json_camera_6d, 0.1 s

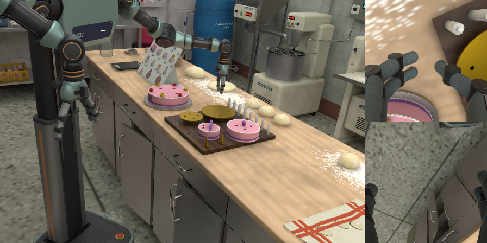R -318 12 1039, -6 91 41, 46 -34 82, 126, tips 0 -75 146, 12 74 147, -12 74 147. L 209 -176 1889, -5 91 41, 4 42 -91, 22, tips 0 20 146, 12 -19 147, -12 -19 147. Base. Camera 727, 6 -91 -41
{"right": {"position": [-0.318, 0.012, 1.039], "rotation": [-0.887, -0.240, 0.395, 0.458, -0.343, 0.820], "gripper": 0.126, "thumb": [0.000, -0.075, 0.146], "index": [0.012, 0.074, 0.147], "middle": [-0.012, 0.074, 0.147]}, "left": {"position": [0.209, -0.176, 1.889], "rotation": [0.998, 0.030, 0.063, 0.044, 0.416, -0.908], "gripper": 0.022, "thumb": [0.000, 0.020, 0.146], "index": [0.012, -0.019, 0.147], "middle": [-0.012, -0.019, 0.147]}, "base": [0.000, 0.000, 0.000]}

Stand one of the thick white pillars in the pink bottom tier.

{"right": {"position": [-0.318, 0.012, 1.038], "rotation": [-0.887, -0.240, 0.395, 0.458, -0.345, 0.819], "gripper": 0.126, "thumb": [0.000, -0.075, 0.146], "index": [0.012, 0.074, 0.147], "middle": [-0.012, 0.074, 0.147]}, "left": {"position": [0.209, -0.176, 1.888], "rotation": [0.998, 0.028, 0.061, 0.044, 0.416, -0.908], "gripper": 0.021, "thumb": [0.000, 0.020, 0.146], "index": [0.012, -0.019, 0.146], "middle": [-0.012, -0.018, 0.147]}, "base": [0.010, 0.015, -0.062]}
